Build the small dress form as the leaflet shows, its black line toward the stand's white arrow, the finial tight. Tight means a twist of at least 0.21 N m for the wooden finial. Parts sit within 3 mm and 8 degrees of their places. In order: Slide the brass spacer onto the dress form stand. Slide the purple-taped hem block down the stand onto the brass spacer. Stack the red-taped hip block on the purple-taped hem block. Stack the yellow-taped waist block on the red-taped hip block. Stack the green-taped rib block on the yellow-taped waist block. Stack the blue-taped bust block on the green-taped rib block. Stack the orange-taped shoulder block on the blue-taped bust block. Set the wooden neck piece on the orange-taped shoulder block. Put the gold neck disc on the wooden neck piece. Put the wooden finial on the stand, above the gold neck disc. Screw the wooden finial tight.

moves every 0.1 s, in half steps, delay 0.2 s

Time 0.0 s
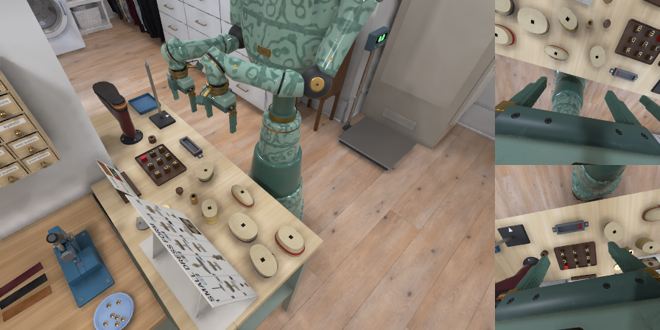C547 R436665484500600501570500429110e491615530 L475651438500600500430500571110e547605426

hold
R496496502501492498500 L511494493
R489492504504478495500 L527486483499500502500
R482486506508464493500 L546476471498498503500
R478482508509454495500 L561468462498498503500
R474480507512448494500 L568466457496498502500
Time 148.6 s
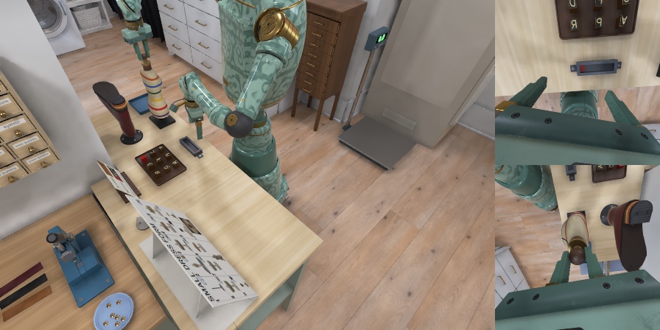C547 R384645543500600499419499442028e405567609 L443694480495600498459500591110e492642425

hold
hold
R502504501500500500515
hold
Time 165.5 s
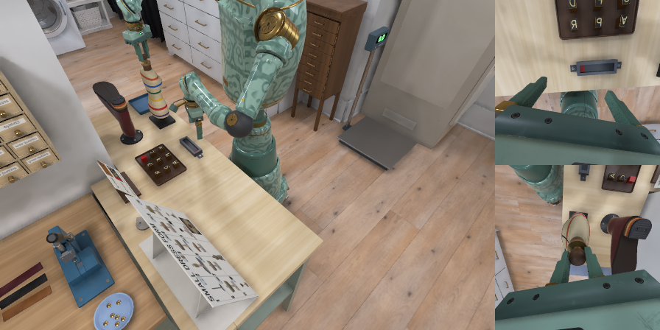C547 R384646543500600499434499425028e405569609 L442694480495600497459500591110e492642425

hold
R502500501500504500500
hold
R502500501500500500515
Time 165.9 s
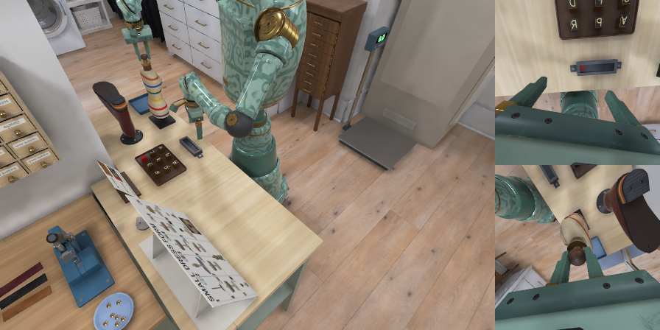C547 R384646543500600499409500459028e405567609 L442694480495600498459500591110e492642425

hold
hold
hold
R500498500500492500500
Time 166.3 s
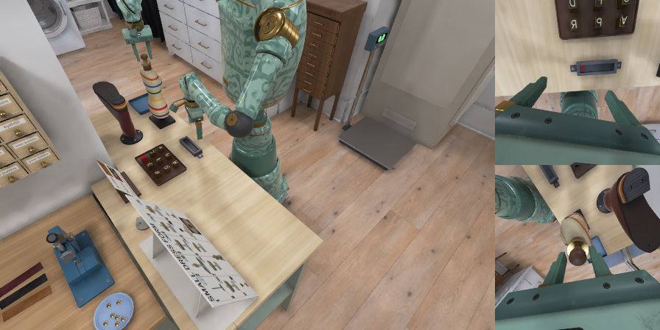C547 R384646543500600499409500459043e405567609 L442694480495600497459500591110e492642425

R500498500500452500500
R500500500500408500500
R500500500500386500500
R500500500500382500500
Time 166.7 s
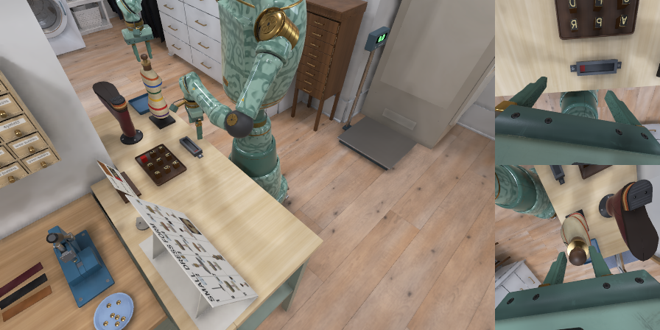C547 R384646543500600500428500431043e405570610 L443694480495600498459500591110e492642425

R502498501500382500500
R502500501500382500500
R501500498500382500500
R500500500500384500500
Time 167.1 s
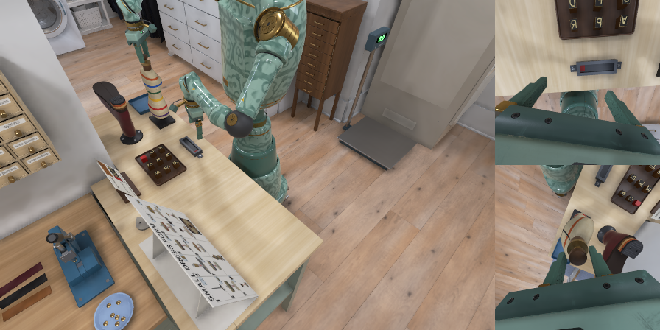C547 R384646543500600500506500400043e404576612 L442694480495600498459500591110e492642425

R500500500500382500500
R502500501500382500500
R503500500500382500500
R503498500500382500500
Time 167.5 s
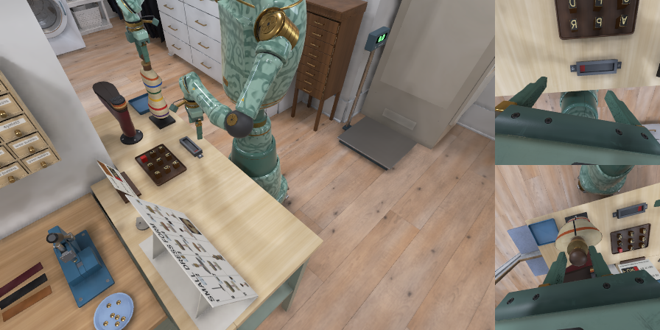C547 R384646543500600499579500439043e403582613 L442694480495600498459500591110e492642425

R500498500500382500500e499518502
R500500500500382500500
R500500500500382500500
R500500500500382500500
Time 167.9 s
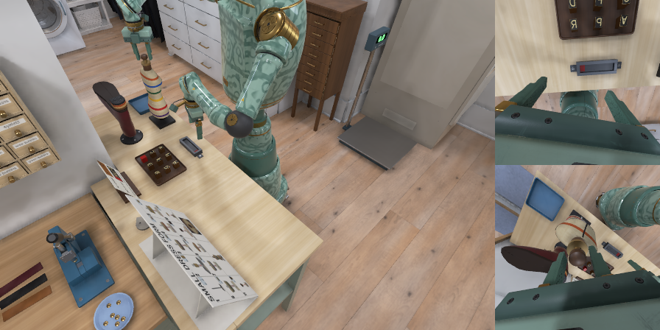C547 R384646543500600499598500521043e403587613 L443694480495600498459500591110e492642425

R502500501499382502500
R502500501499382502500
R500498500500382500500
R501498498500382500500
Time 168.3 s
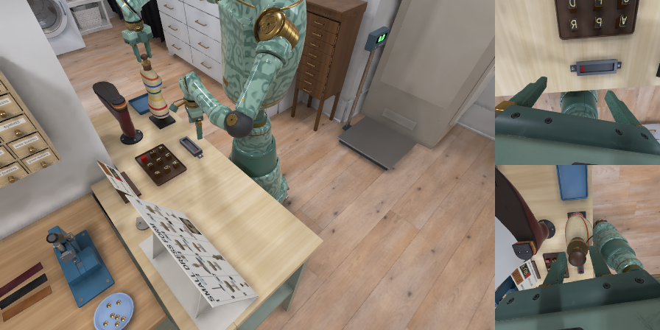C547 R384646544500600499547501588043e403592614 L442694480495600498459500591110e492642425

R501500498500382500500
R502500501500390500460
R502500501499430502460
R500500500499474502469
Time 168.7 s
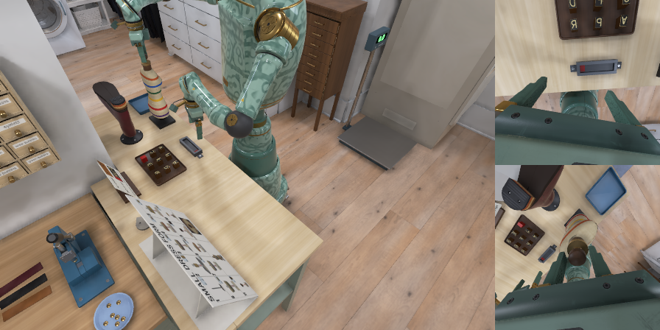C547 R384646544501600500466501594031e403598613 L442694480495600498459500591110e492642425

hold
R499500502500508500500
R500500503500548500500
R500500503500592500500
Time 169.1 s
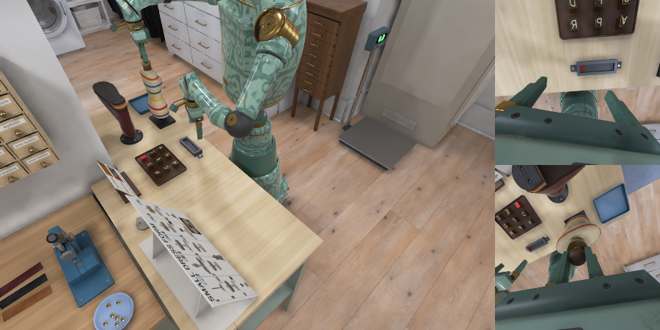C547 R384646543500600499456501590028e403598613 L443694480495600498459500591110e492642425

R502500501500614500500
R500500503500618500500
R500500503500618500500
R500500503500618500500
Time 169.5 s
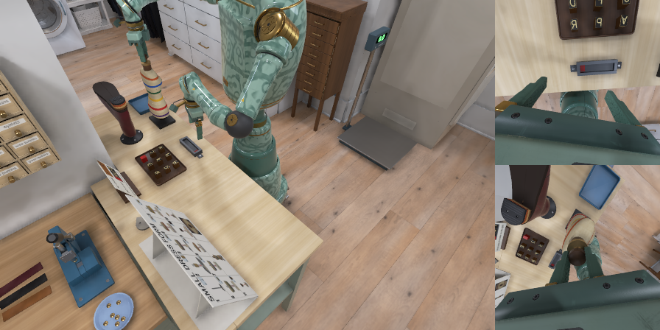C547 R384646543500600499529501596028e403594614 L443694480495600498459500591110e492642425

R500500503500618500500
R500500503500618500500
R500500503500618500500
R500500503500618500500
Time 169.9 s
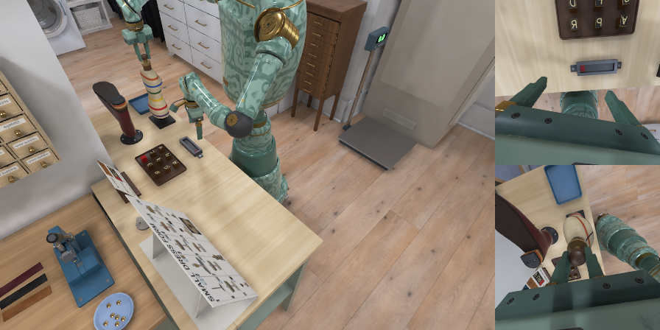C547 R384646543500600499586501551028e403590614 L443694480495600498459500591110e492642425

R500500503500618500500
R500500503500618500500
R500500503500618500500
R502500501500618500500
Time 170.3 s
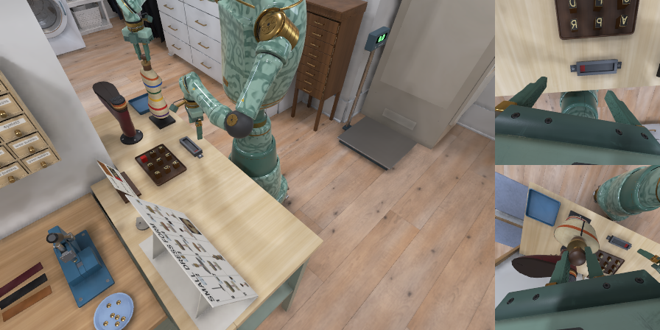C547 R384646543499600499591500458028e403583613 L443694480495600498459500591110e492642425

R502500501498618499500
R502500501498618499500
R502500501498618499500
R502500501498618499500
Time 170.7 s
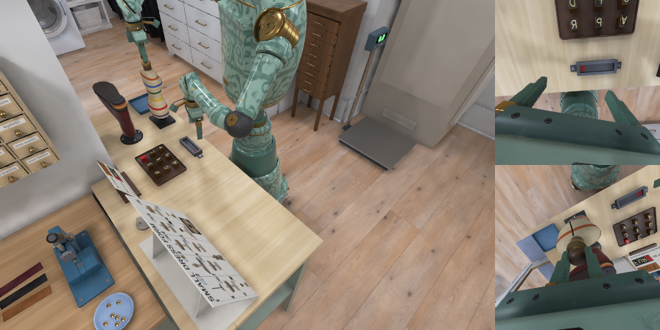C547 R384646543499600500528500404028e404578612 L443694480495600498459500591110e492642425

R502500501498618499500e506464492
R502500501498618499500
R502500501500616500500
R502500501500608500500
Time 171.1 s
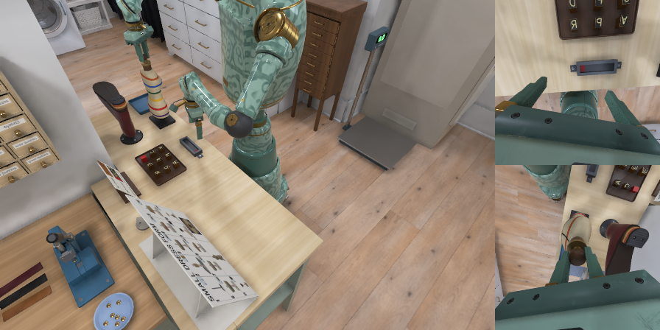C547 R384646543500600499454499411028e404573611 L443694480495600497459500591110e492642425

R502500501500570500500
hold
R502500501500504500500
hold
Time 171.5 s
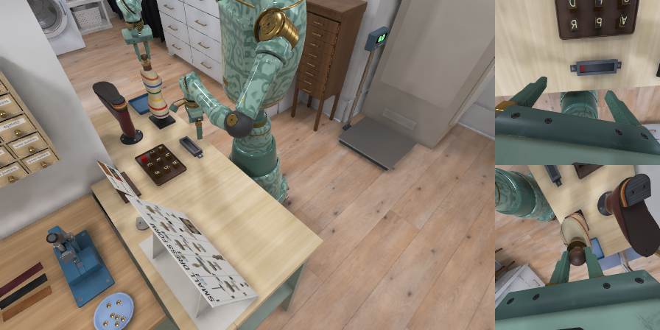C547 R384646543500600499411500454028e405567609 L442694480495600498459500591110e492642425

R502500501500500500515
hold
hold
hold
R500498500500492500500
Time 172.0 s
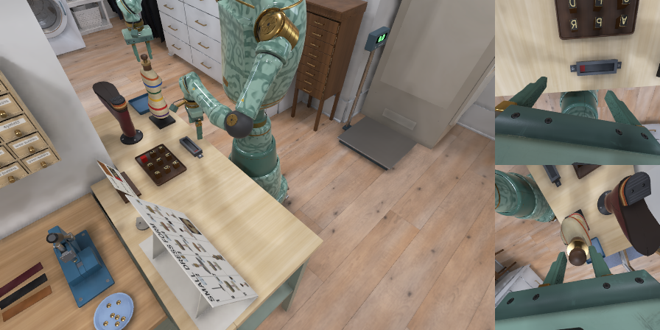C547 R384646543500600499411500455043e405567609 L442694480495600497459500591110e492642425

R500498500500452500500
R500500500500408500500
R500500500500384500500
R500500500500380500500
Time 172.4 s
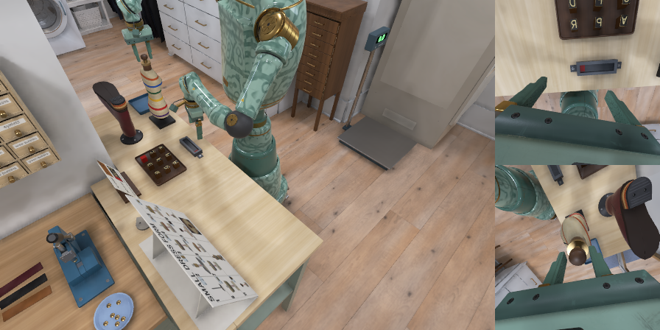C547 R384646543500600499424500435043e405570610 L443694480495600498459500591110e492642425

R502500501500380500500
R502500501500382500500
R500498500500380500500
R500498500500380500500
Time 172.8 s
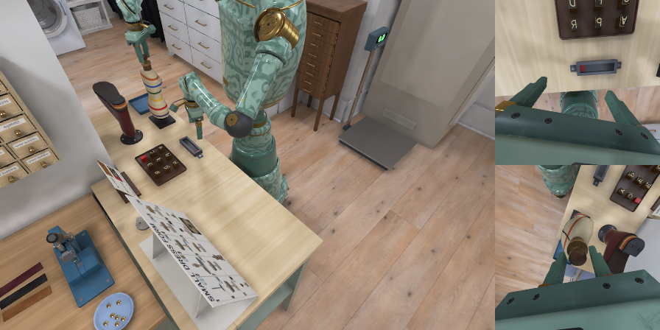C547 R384646543500600499501499400043e404576612 L442694480495600498459500591110e492642425

R501500498499380502500
R501500498499380502500
R502500501500380500500
R502500501500380500500
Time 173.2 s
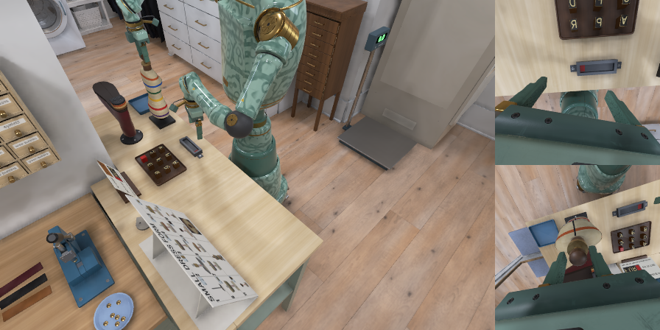C547 R384646543500600499570500429043e403581613 L442694480495600498459500591110e492642425

R500500500500380500500
R500498500502380501500
R502498501502380501500
R503500500500380500500
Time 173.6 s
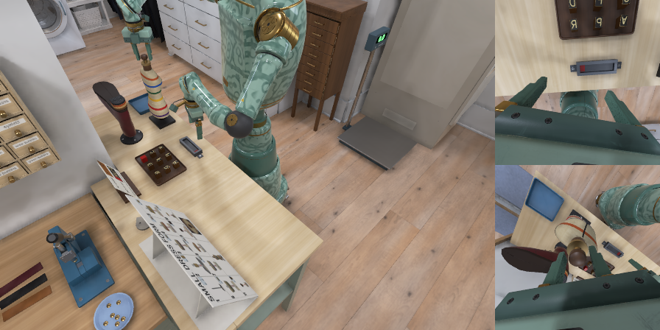C547 R384646543500600499600500509043e403587614 L442694480495600497459500591110e492642425

R502500501500380500500
R500500500500380500500
R500500500500380500500
R501500498500380500500
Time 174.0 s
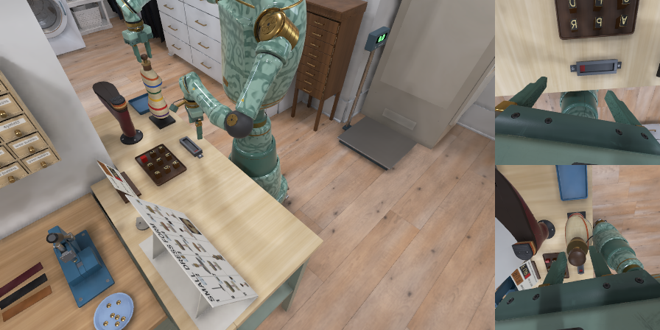C547 R384646544500600500557500582043e403592614 L442694480495600498459500591110e492642425

R502500501499380502500
R502500501499380502500
R500498500500380500500
R501498498500388500460
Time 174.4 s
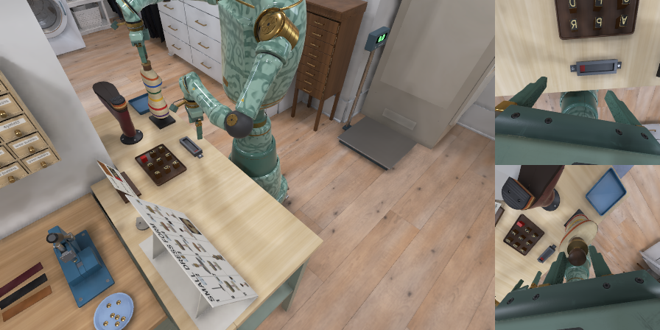C547 R384646544500600499462501593043e403599613 L442694480495600498459500591110e492642425

R500500500500430500460
R502500501500474500465
hold
R500500500500508500500
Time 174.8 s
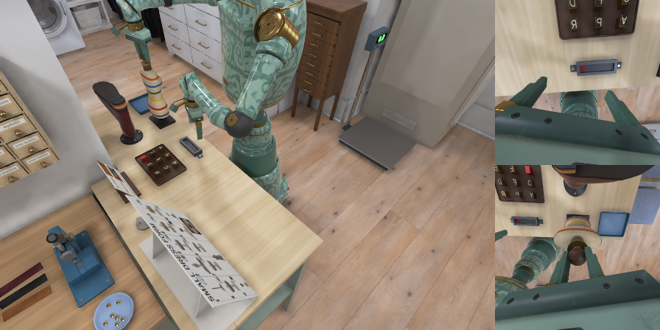C547 R384646543500600499414501552028e403603613 L443694480495600498459500591110e492642425

R500502500500546500500
R500502500500588500500
R500504500500610500500
R499504502500616500500
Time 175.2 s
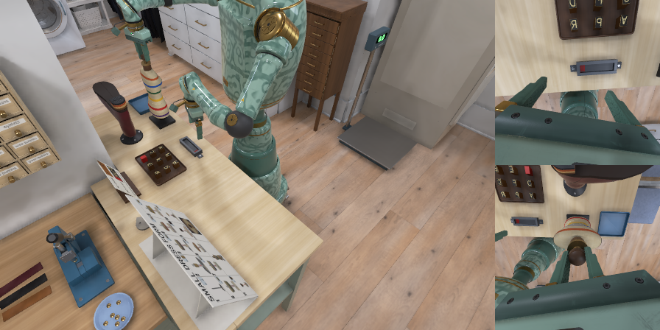C547 R384646543500600499427501569028e403600613 L443694480494600497459500591110e492642425

R500506503500616500500
R500508503501616498500
R500508503501614498500
R500508503500614500500
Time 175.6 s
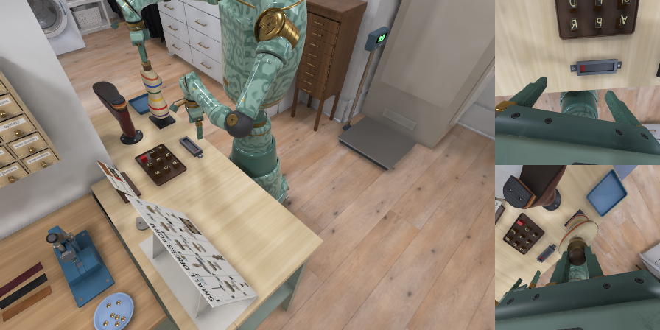C547 R384646543500600499502501600028e403595613 L443694480494600498459500591110e492642425

R500508503500616500500
R500508503500616500500
R500508503498614499500
R500508503498614499500
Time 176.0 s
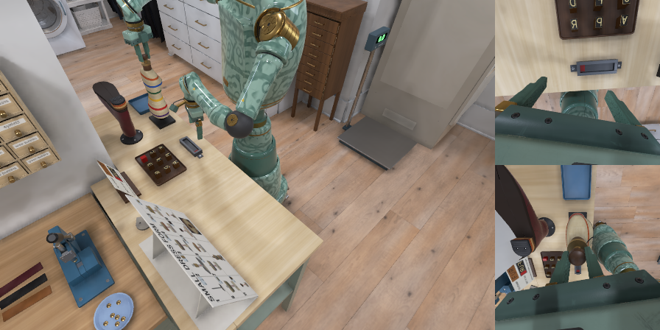C547 R384646543499600499576501566028e403590613 L443694480494600498459500591110e492642425

R500508503501616498500
R500508503501610498500
R500508503501570498500
R500508503501526498500
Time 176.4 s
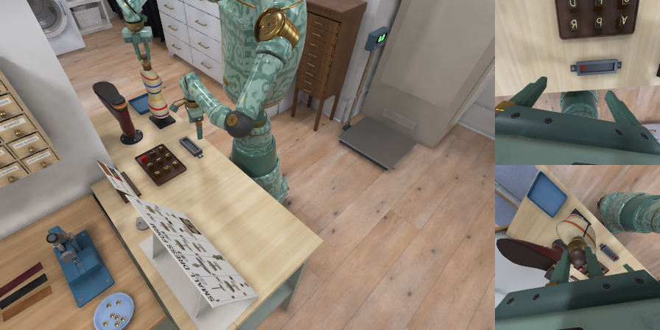C547 R384646543499600499600501499028e403586613 L443694480494600498459500591110e492642425

hold
hold
R500508503501544498500
R500508503498582499500
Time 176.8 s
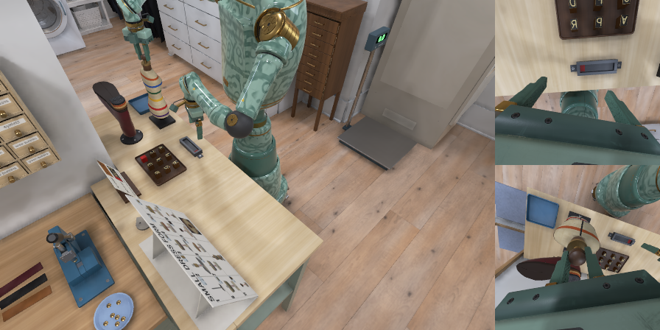C547 R384646543499600499595500469028e403584613 L443694480494600498459500591110e492642425

R500508503498564499500
R500506503501526498500
hold
hold
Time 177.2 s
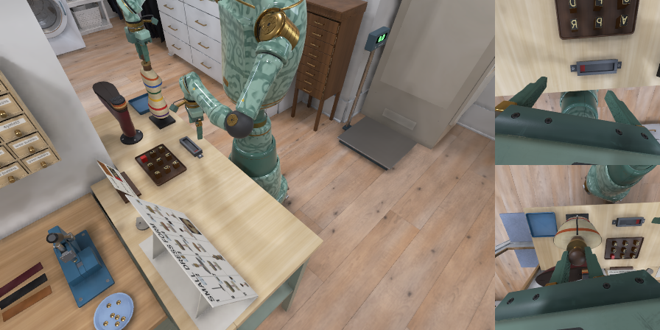C547 R384646543499600499576500435028e403582613 L443694480494600498459500591110e492642425

R502506501500544500500
R502506501500580500500
R502506501498562499500
R502506501500524497500
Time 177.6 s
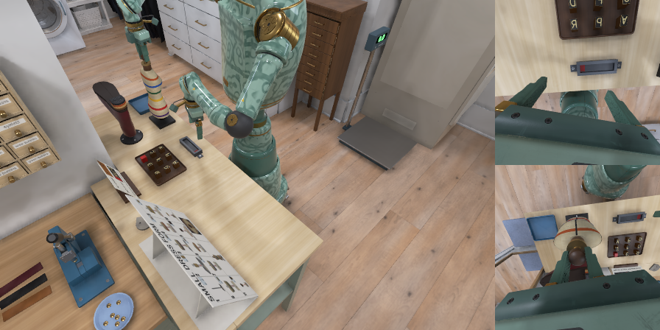C547 R384646543499600499568500426028e403581613 L443694480494600498459500591110e492642425

hold
hold
R502506501500544500500
R502506501500580500500
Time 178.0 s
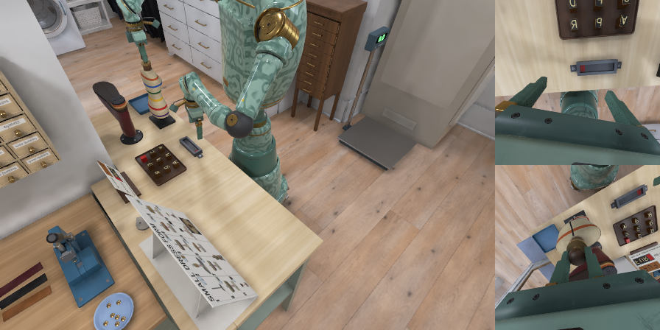C547 R384646543500600499545500411028e403580612 L443694480494600498459500591110e492642425

R502506501500564500500
R502506501498530499500
hold
hold
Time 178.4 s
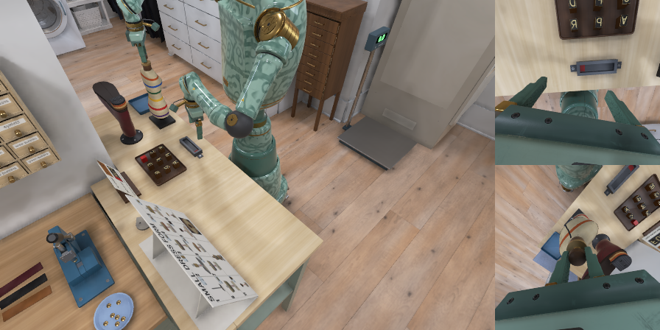C547 R384646543499600499510499400028e404577612 L443694480494600497459500591110e492642425

R502506501501544498500
R502506501501582498500
R502504501500564500500
R500504503500528500500
